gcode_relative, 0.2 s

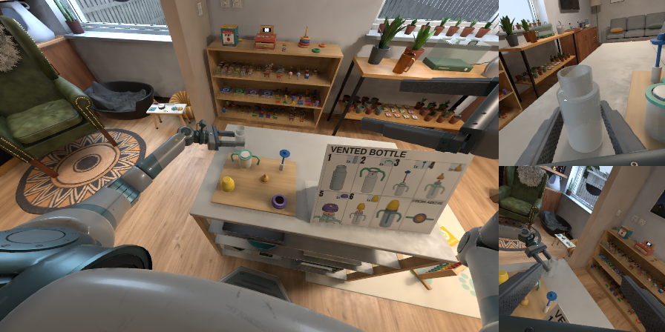R 511 -181 434, 62 71 -32, 78 -56 27, 128. L 729 223 55, 48 -83 -30, -87 -50 0, 59. Base. Camera 129 20 622, 61 16 -78, 25 -97 0

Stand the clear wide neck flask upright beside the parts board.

T2 G91 G1 X0.0 Y0.0 Z0.0 A0.0 B0.0 C0.0 S79.6
